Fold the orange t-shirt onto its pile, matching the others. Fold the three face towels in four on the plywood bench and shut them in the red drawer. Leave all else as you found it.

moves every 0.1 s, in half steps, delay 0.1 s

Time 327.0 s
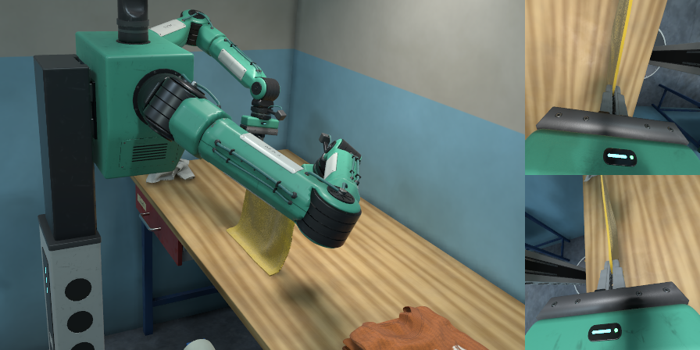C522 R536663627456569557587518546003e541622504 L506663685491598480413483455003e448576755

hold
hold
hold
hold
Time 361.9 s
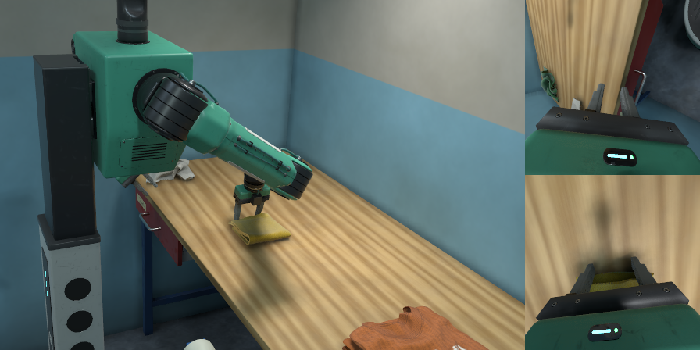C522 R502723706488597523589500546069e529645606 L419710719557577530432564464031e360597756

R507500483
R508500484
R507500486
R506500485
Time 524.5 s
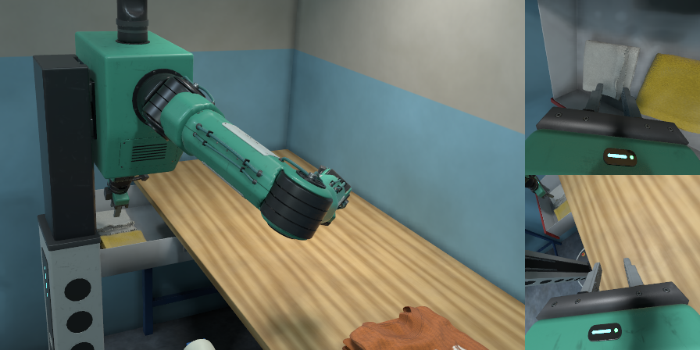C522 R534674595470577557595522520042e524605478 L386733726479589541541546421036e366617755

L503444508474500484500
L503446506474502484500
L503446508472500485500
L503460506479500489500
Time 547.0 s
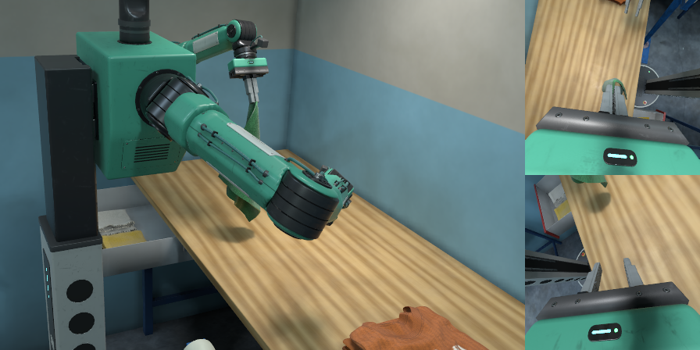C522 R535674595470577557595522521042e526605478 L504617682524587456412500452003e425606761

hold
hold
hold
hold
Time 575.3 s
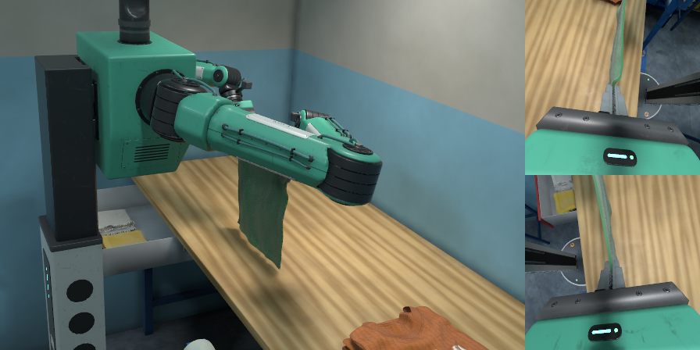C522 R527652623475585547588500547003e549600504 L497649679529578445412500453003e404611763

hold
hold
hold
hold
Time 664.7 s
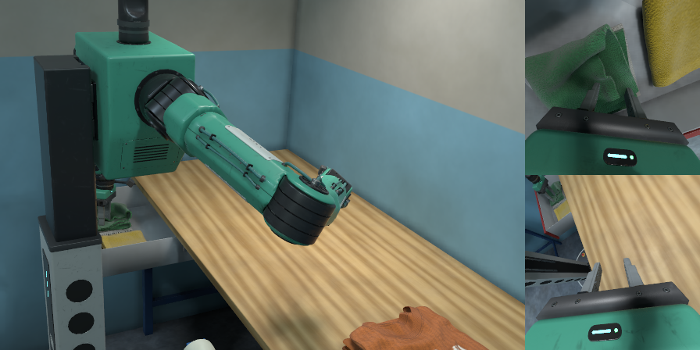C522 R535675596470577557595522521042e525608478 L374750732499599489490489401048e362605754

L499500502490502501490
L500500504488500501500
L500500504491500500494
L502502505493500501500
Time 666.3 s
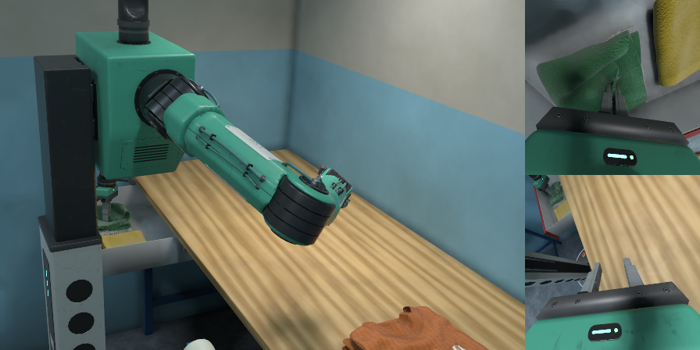C522 R535675596470577557595522521042e525608478 L374750737498599485489484402003e366604756

hold
hold
hold
L499498502503500499500
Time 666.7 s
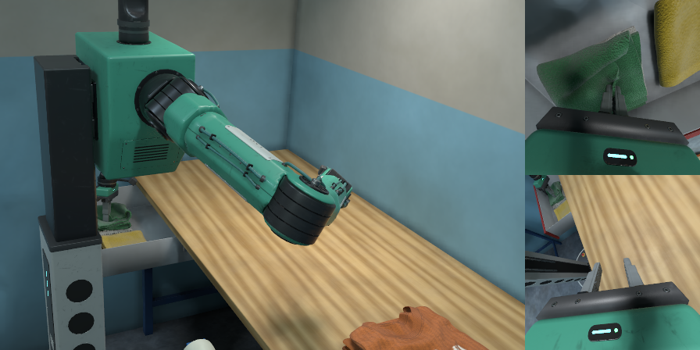C522 R535675596470577557595522521042e525608478 L375750738498599485489484402003e366604756

L501486503
L502472505505500498500
L501466507507500499500
L499464506507500499500
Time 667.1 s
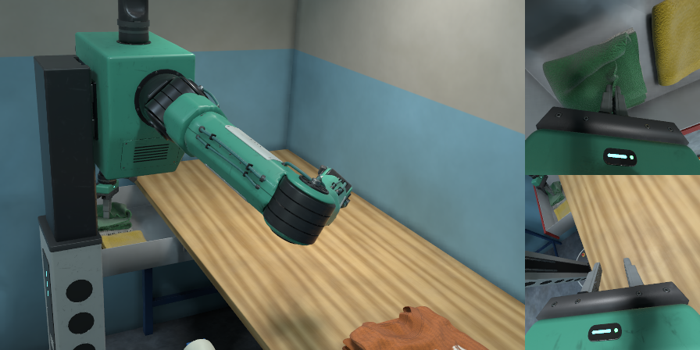C522 R535675596470577557595522521042e525608478 L375747738499599487489487401003e363602755

L501464507507500499500
L499462506507500499500
L500462504507500499500
L500464504507500499500
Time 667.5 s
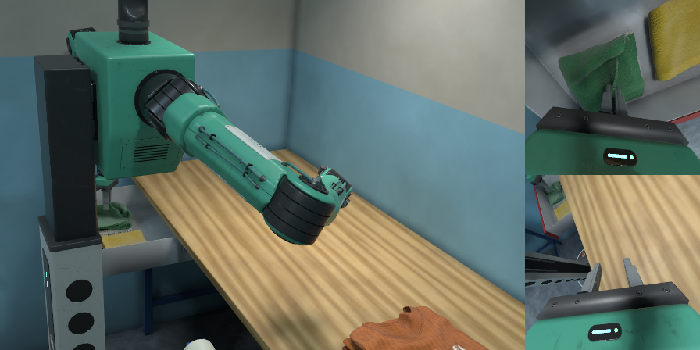C522 R535675596470577557595522521042e525608478 L375739740499600492489492401003e357595753

L500464504505500498500
L499464506505500498500
Re500502500 L502458505505502498500e480464487
L502452505
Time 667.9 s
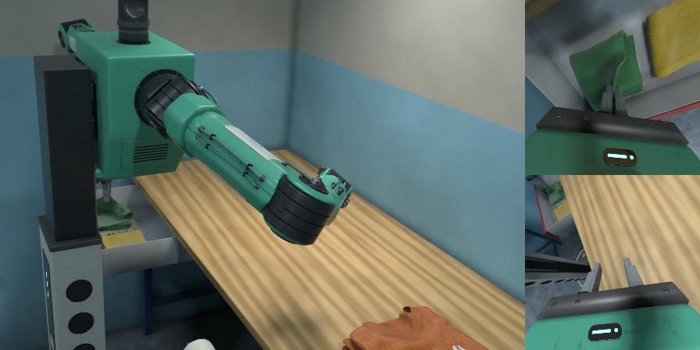C522 R535675596470577557595522521042e525608478 L375731741500600496489496401003e352588750

L500448504503502499500
L501448503503504499500
L501448503
L501450503503504499500
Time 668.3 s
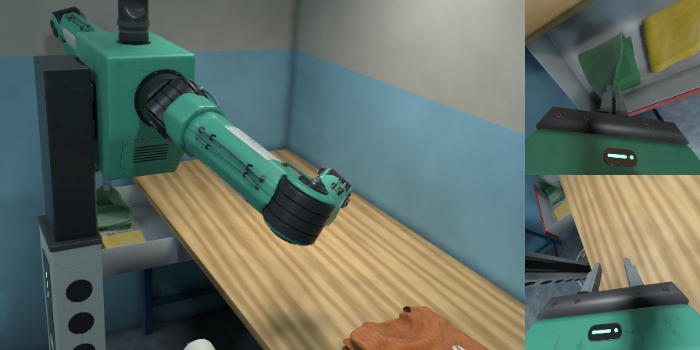C522 R535675596470577557595522521042e525608478 L376721742500600498487498401003e347579747

L501450503
L503448504503504499500
L501448503
L501450503501504498500
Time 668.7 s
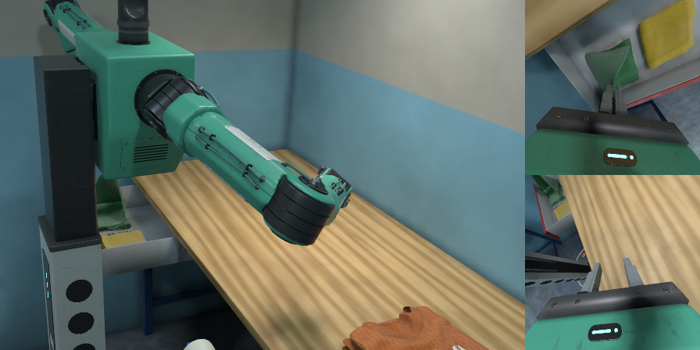C522 R535675596470577557595522521042e525608478 L376710743500600499485499401003e344569742

L500450504
L501448503503504499500e491458475
L501446503501504498500e494454474
L502446501496504498500
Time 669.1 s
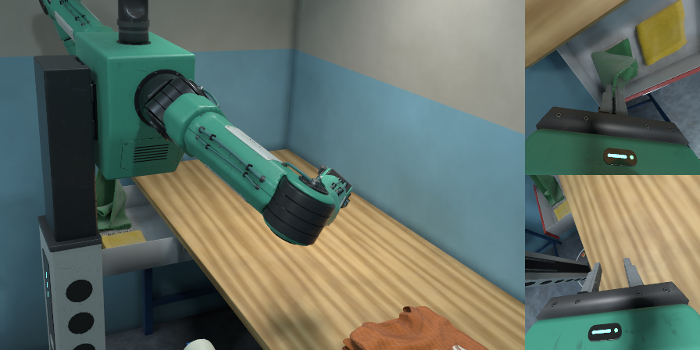C522 R535675596470577557595522521042e525608478 L377699744500600500482500402003e343559738

L503446499496506498500
L504446500496506498500
L504446502497506496500
L502444501496506495500
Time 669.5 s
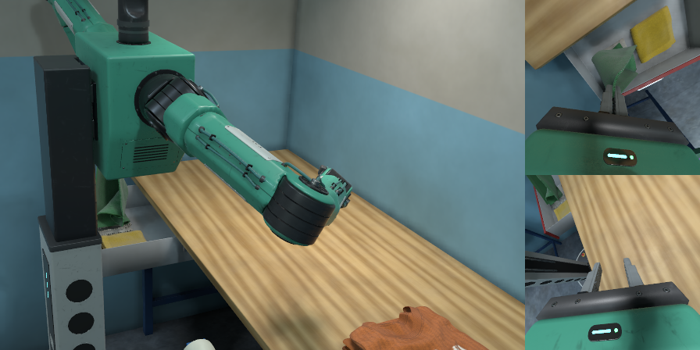C522 R535675596470577557595522521042e525608478 L377687744501600497479497402003e345547734

L502444501496506498500
L502446501496506498500
L502446501495506497500
L504444502496506495500
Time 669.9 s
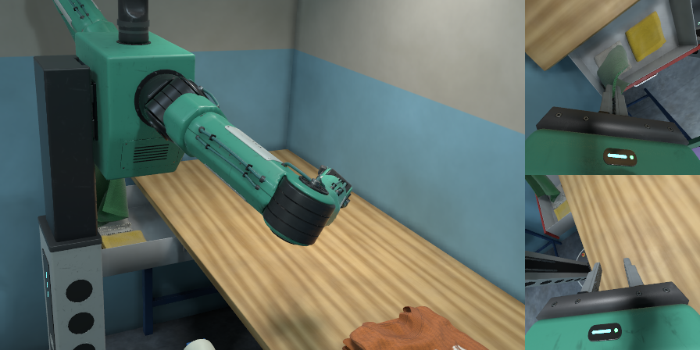C522 R535675596470577557595522521042e525608478 L378676745503600494475495403003e345537727

L504446500497506496500
L504444500495508497500e464490449
L513444500493510496500e462500452
L524442502494510494500
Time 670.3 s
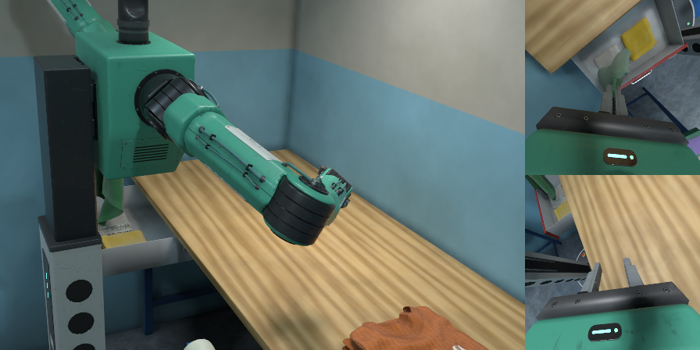C522 R535675596470577557595522521042e525608478 L380664745505599490470492405003e339533716

L529442502494512494500
L530442503492512493500
L529442502492512493500
L527446501492512493500
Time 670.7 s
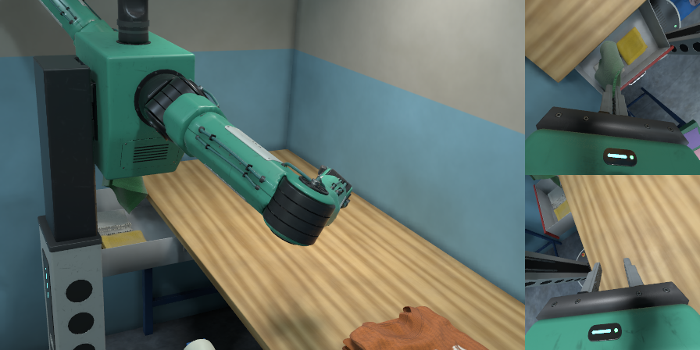C522 R535675596470577557595522521042e525608478 L386651746508599485462489408003e334532708

L515466501
L503488499
hold
hold
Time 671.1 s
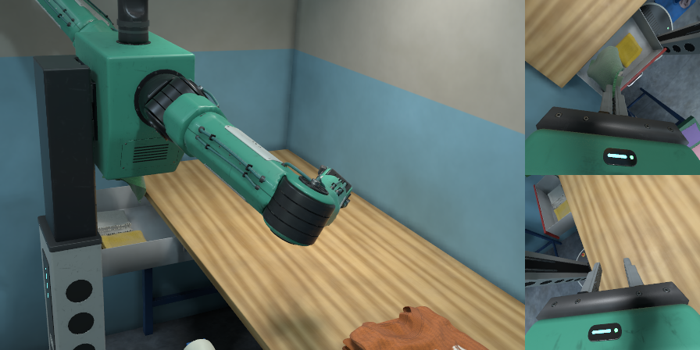C522 R535675596470577557595522521042e525608478 L389645746510598482458488410003e332533706

hold
L512474499497506496500
L528452499494512494500
L545454493492514493500
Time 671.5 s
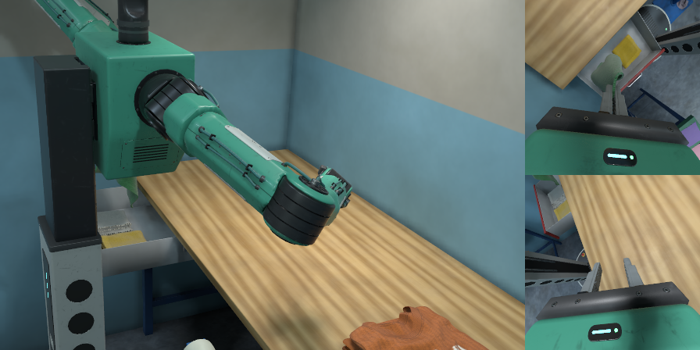C522 R535675596470577557595522521042e525608478 L391642747511598481455487411003e332533705

L558468481493512492500e507506517
L564474478496512491500
L564474478496514491500
L564474478495514493500
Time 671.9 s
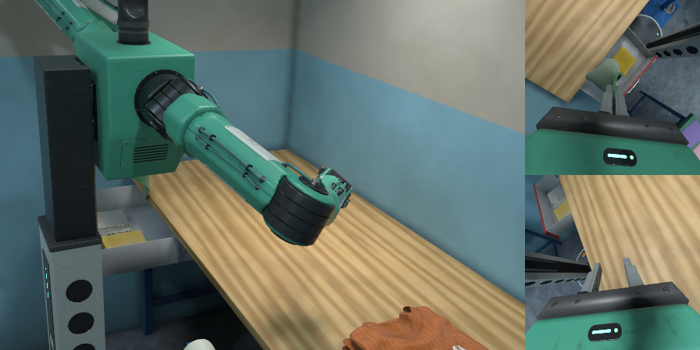C522 R535675596470577557595522521042e525608478 L404635743514596476447486416003e332534708

L564474478495512493500
L565474476495512493500
L565474476496514491500
L565474476496514491500e517518541
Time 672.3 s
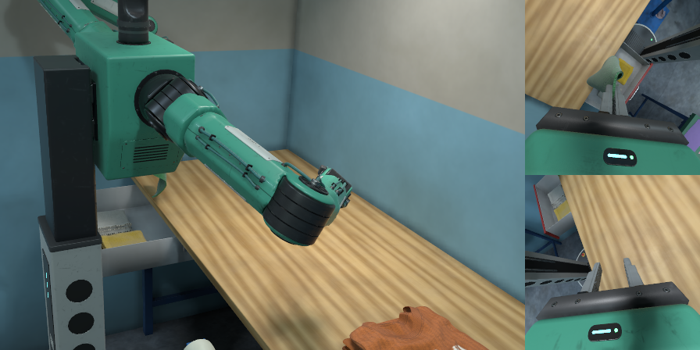C522 R535675596470577557595522521042e525608478 L418630739516594471439486422003e334538715

L564474478496512491500e522518544
L564474478495512493500
L564474478495514493500
L564474478496514491500
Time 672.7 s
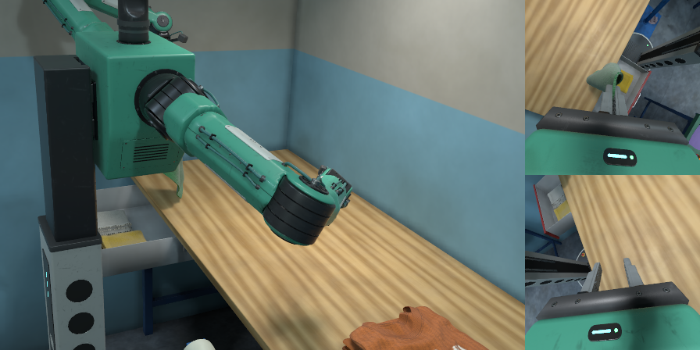C522 R535675596470577557595522521042e525608478 L433624734518592466431487429003e339542724

L564476478496512491500
L562482470498510492500e534534550
L560488460497510494500e539534550
L559490454498508495500
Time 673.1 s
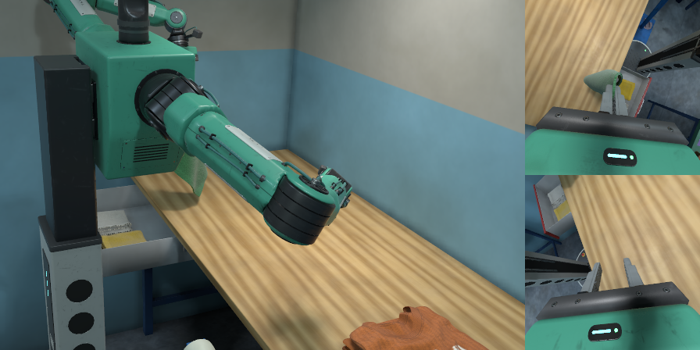C522 R535675596470577557595522521042e525608478 L447620729520591463424490435003e345549735

L559490454499508493500
L558492456499508493500e548548553
L557492458498508495500e555552555
L552492462498506495500e558514536
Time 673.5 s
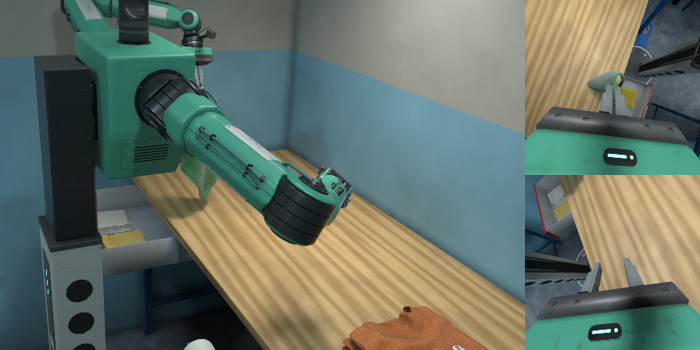C522 R535675596470577557595522520042e525608478 L460619719521590461420492440003e355558746

L549492465498506495500e557468517
L550490461499508493500
L555490457499508493500
L560490457499508493500
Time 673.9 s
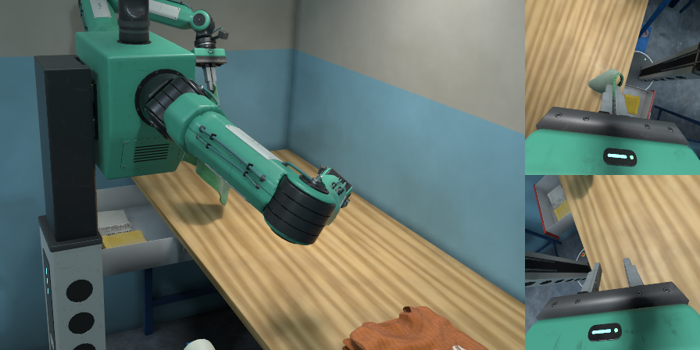C522 R535675596470577557595522521042e525608478 L471617711522589459417494444003e367554751

L562490456498508495500
L561490455498508495500
L561490455499508493500
L558490456499508493500
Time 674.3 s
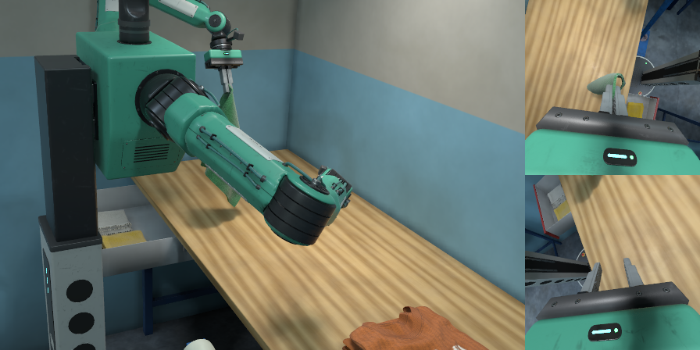C522 R535675596470577557595522521042e525608478 L485616702522588457414497449003e385542751

L558490456499510493500
L552490458
L538494464500504496500e556488494
L524498468e539504503
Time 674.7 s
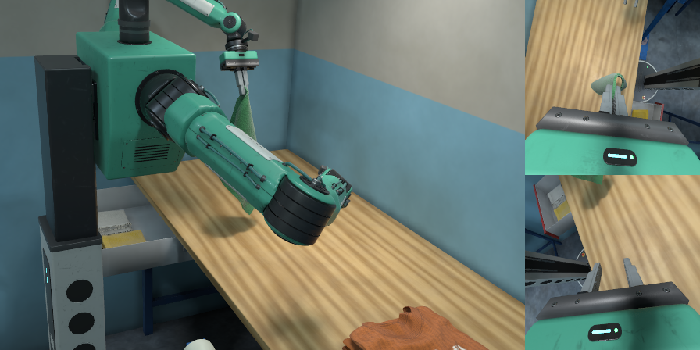C522 R535675596470577557595522521042e525608478 L497614693523587456412499453003e401535749

L517498468e535512507
L516498470e538508502
L517498468500500500500e538502498
L514498474e532504499
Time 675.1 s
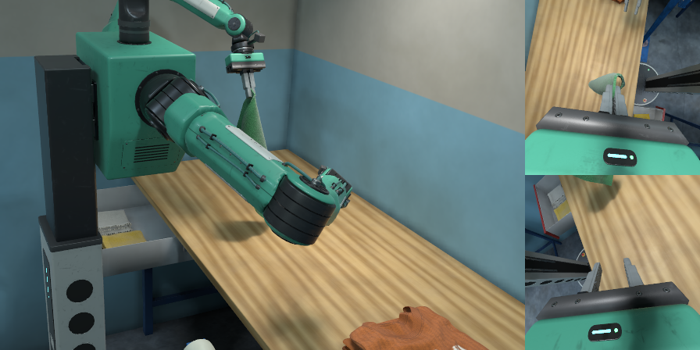C522 R535675596470577557595522521042e525608478 L502614686523587456412500453003e409536749

L506498485
hold
hold
hold
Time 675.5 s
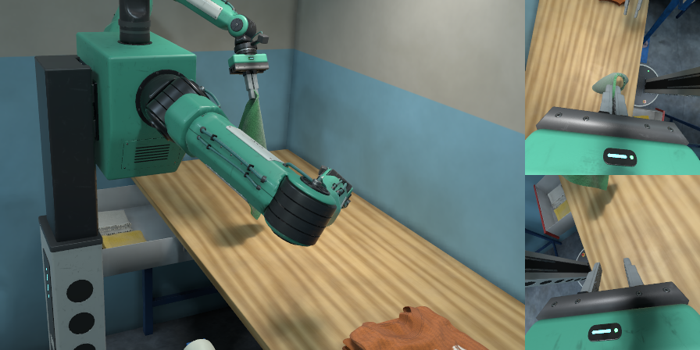C522 R535675596470577557595522521042e525608478 L503614683523587456412500453003e413536749

hold
hold
hold
hold
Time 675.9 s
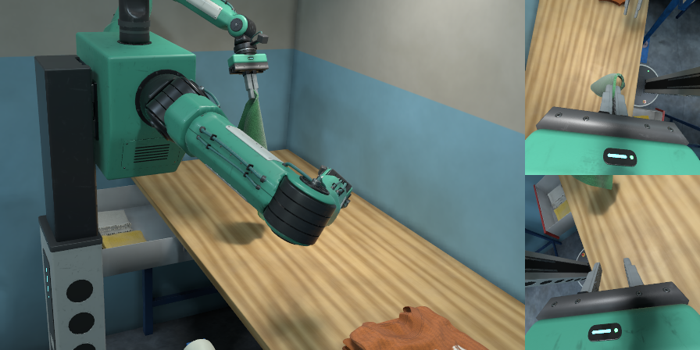C522 R535675596470577557595522521042e525608478 L503614683523587456412500453003e412536749

hold
hold
hold
hold
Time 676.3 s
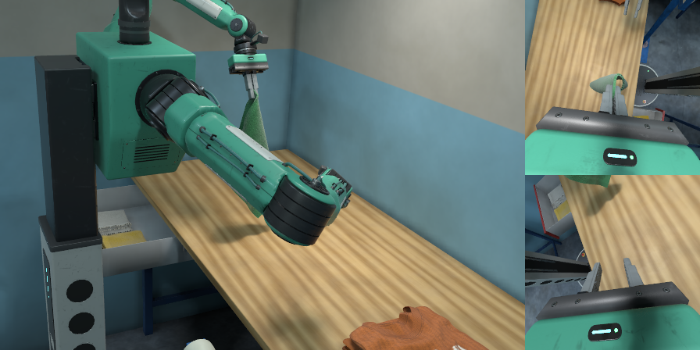C522 R535675596470577557595522521042e525608478 L503614683523587456412500453003e412536749

hold
hold
hold
hold
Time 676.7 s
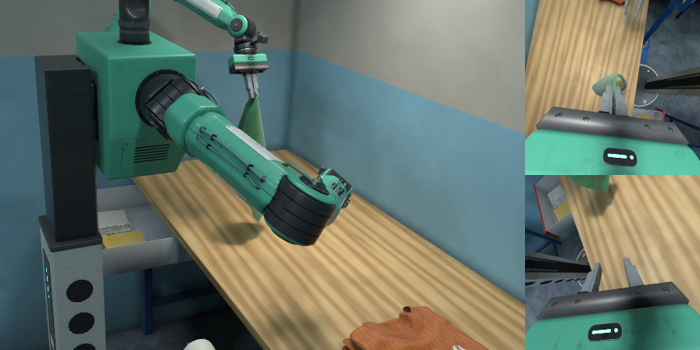C522 R535675596470577557595522521042e525608478 L503614683523587456412500453003e412536749

hold
hold
hold
hold
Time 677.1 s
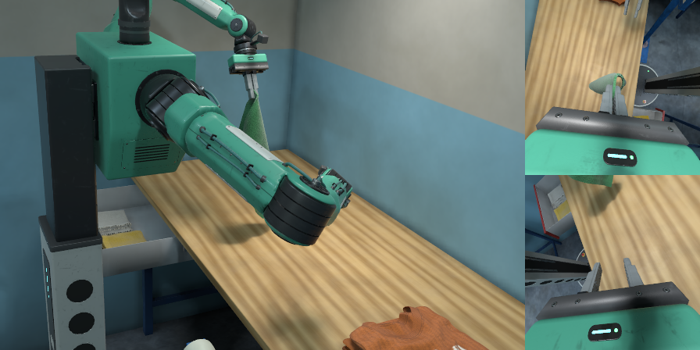C522 R535675596470577557595522521042e525608478 L503614683523587456412500453003e412536749

hold
hold
hold
hold
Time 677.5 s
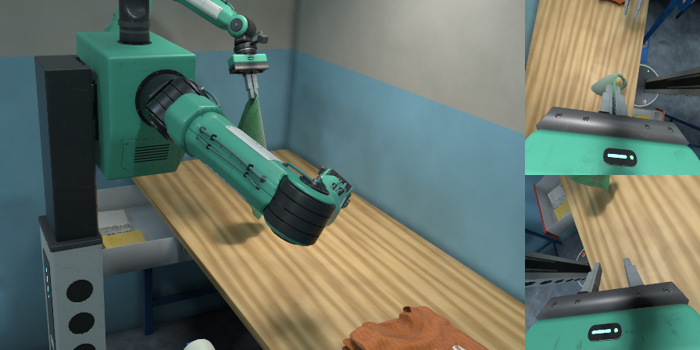C522 R535675596470577557595522521042e525608478 L503614683523587456412500453003e412536749

hold
hold
hold
hold
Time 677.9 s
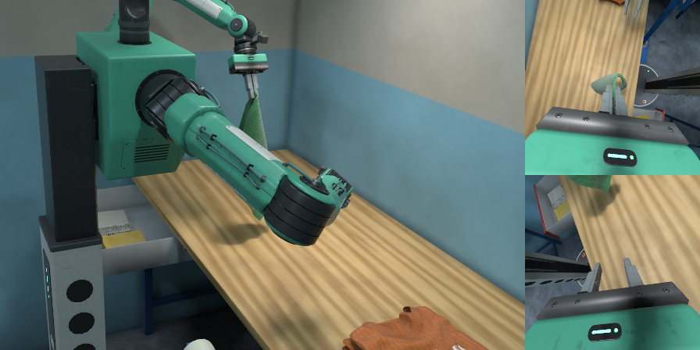C522 R535675596470577557595522521042e525608478 L503614683523587456412500453003e412536749

hold
hold
hold
hold
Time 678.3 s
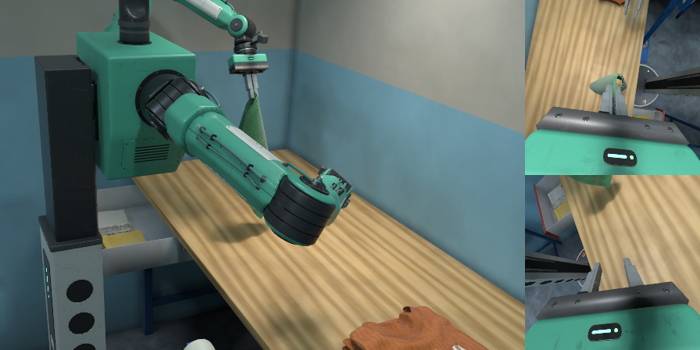C522 R535675596470577557595522521042e525608478 L503614683523587456412500453003e412536749

hold
hold
hold
hold
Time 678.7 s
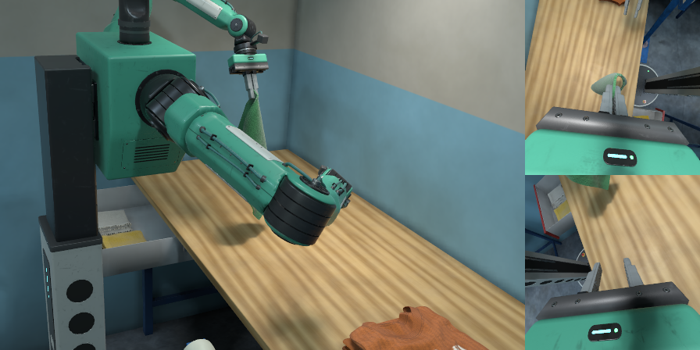C522 R535675596470577557595522521042e525608478 L503614683523587456412500453003e412536749

hold
hold
hold
hold
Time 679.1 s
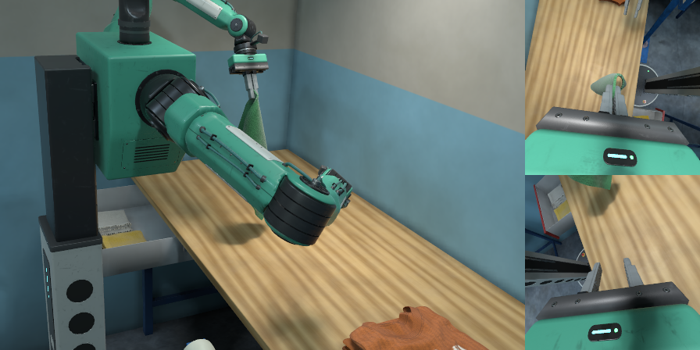C522 R535675596470577557595522521042e525608478 L503614683523587456412500453003e412536749

hold
hold
hold
hold
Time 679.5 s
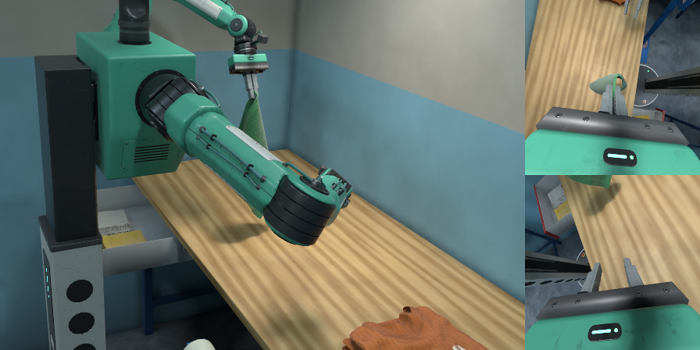C522 R535675596470577557595522521042e525608478 L503614683523587456412500453003e412536749

hold
hold
hold
hold
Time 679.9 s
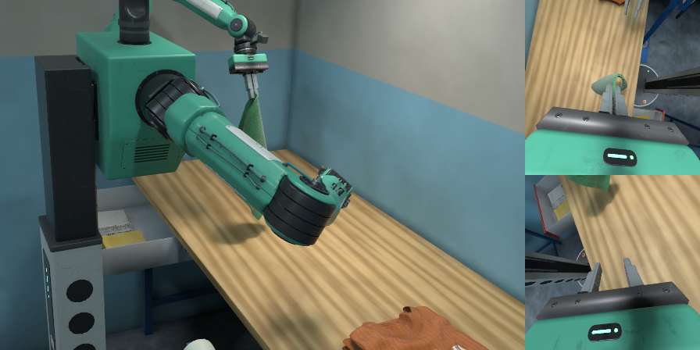C522 R535675596470577557595522521042e525608478 L503614683523587456412500453003e412536749

hold
hold
hold
hold
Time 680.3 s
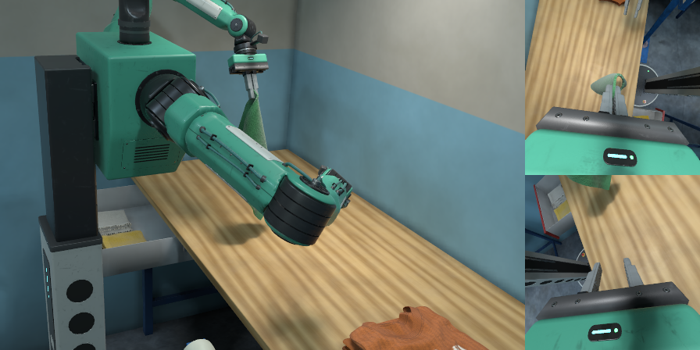C522 R535675596470577557595522521042e525608478 L503614683523587456412500453003e412536749

hold
hold
hold
hold
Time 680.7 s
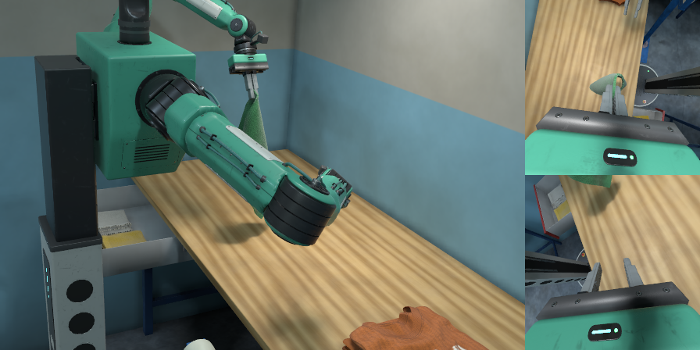C522 R535675596470577557595522521042e525608478 L503614683523587456412500453003e412536749

hold
L496498503
L495496509500498500500
L493494517500496500500
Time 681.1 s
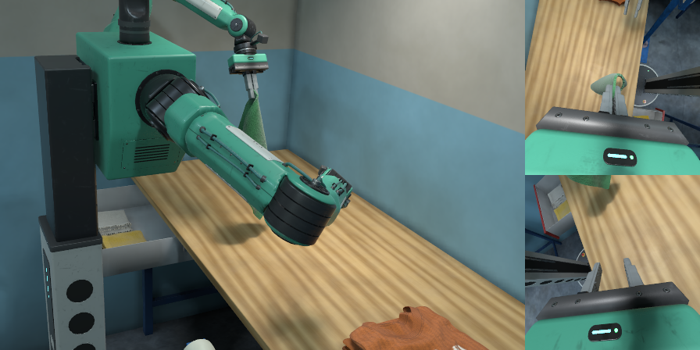C522 R535675596470577557595522521042e525608478 L503614684523587456412500453003e412536749

L491492525501492498500
L489490533501488498500
L485490540500486500500
L483488548500484500500
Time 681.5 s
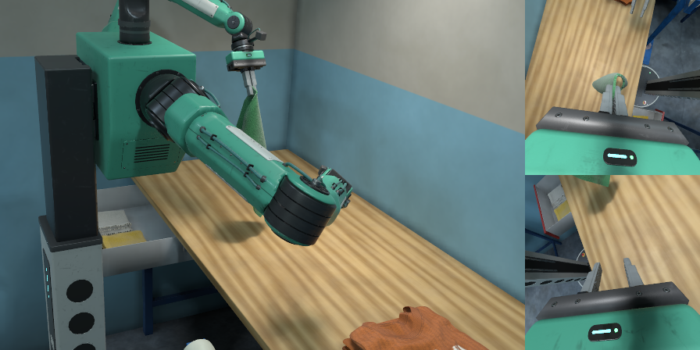C522 R535675596470577557595522521042e525608478 L502613690527587458415500447003e407537750

L480486553500480500500
L477486556500478500500
L473486558501476498500
L473486558503476499500
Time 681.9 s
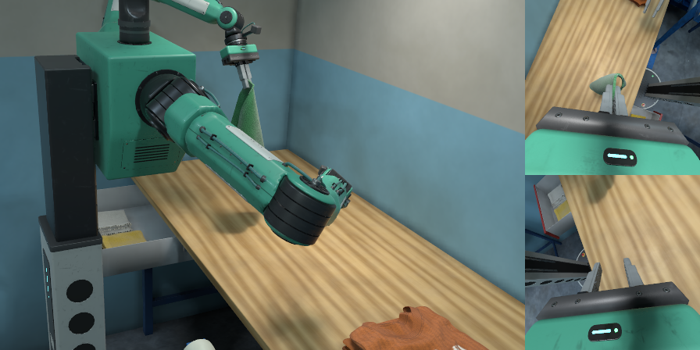C522 R535675596470577557595522521042e525608478 L498610701533586462424500435003e396540752

L470486559502474501500e443514496
L469488558500474500500e441518495
L467490557500474500500
L465492556500472500500
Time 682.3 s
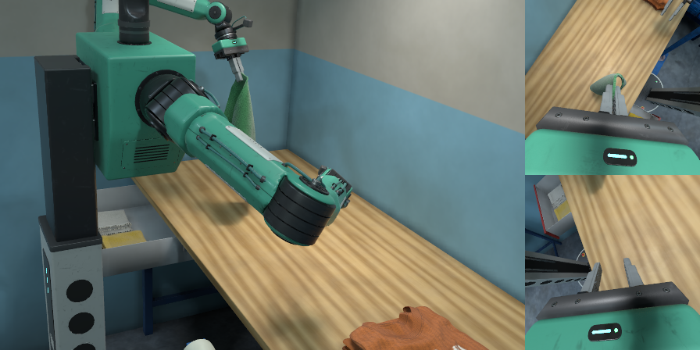C522 R535675596470577557595522521042e525608478 L492608714539586468437500422003e382545752

L464494553502472501500
L464496549502472501500
L466500545502472501500e454536498
L466504541500474500500e456540497
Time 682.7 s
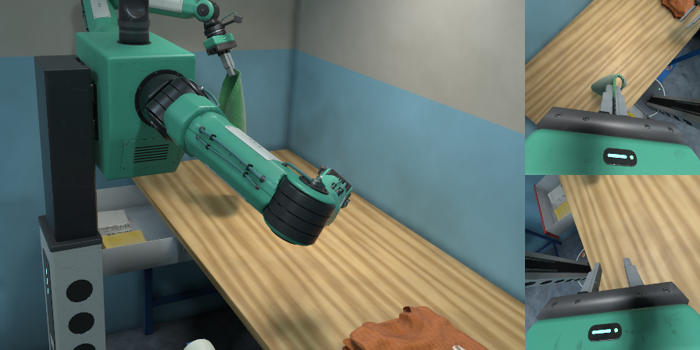C522 R535675596470577557595522521042e525608478 L484607726545586477455500411003e369554752

L468506537500476500500e462544498
L470508534500476500500e469548499
L476508528502476501500e475542500
L479510523502478501500e481542501
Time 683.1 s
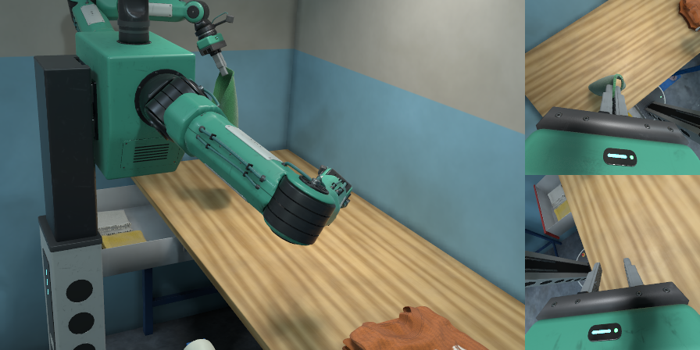C522 R535675596470577557595522521042e525608478 L478609734548586485471500404003e360565751

L482512517500480500500e485534499
L484514516500480500500e485530499
L486520517500476500500e488516496
L493532512500470500500e497518501
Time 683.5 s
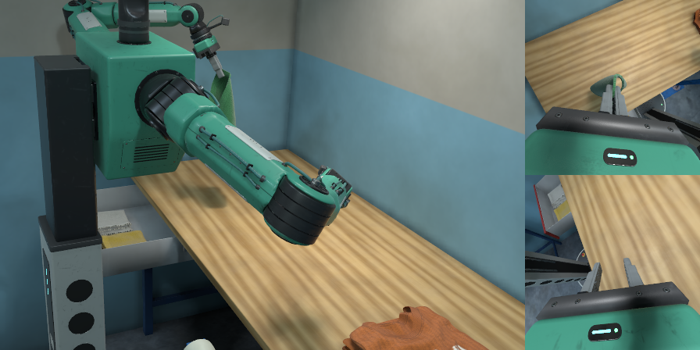C522 R535675596470577557595522521042e525608478 L475612738550586493486500401003e356573751

L504532502502472501500e516558518
L512524495500478500500e536596531
L521516491500484500500e546606532
L524512486500486500500e560586528
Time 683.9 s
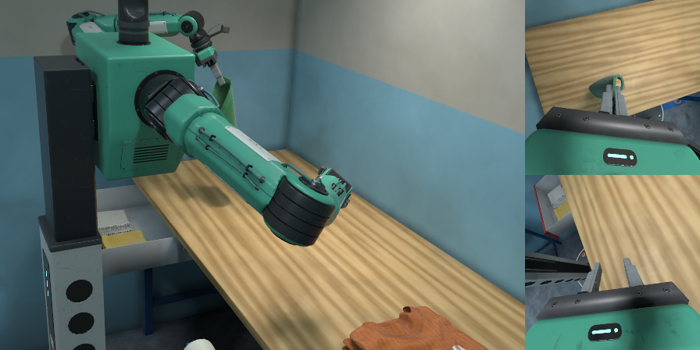C522 R535675596470577557595522520042e525608478 L477618738550586502504500400003e358583754

L526510482500488500500e558572522
L530504478501490498500e565558519
L533502472500490500500e574546519
L536498472500490500500e579534518
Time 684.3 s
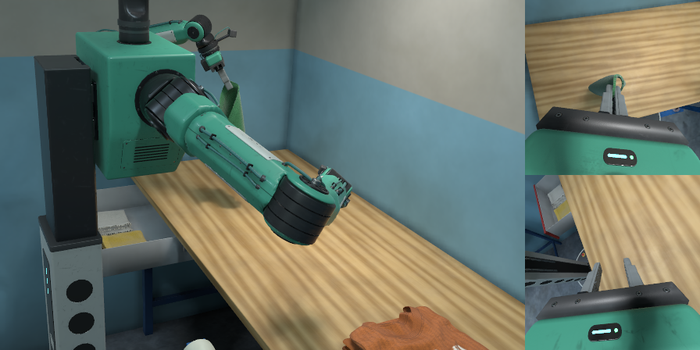C522 R535675596470577557595522521042e525608478 L484620735550586506513500401003e370599759

L537494470500490500500e577528517
L538490468500492500500e577516514
L535488469500492500500e573506512
L535486469501492498500e573500508
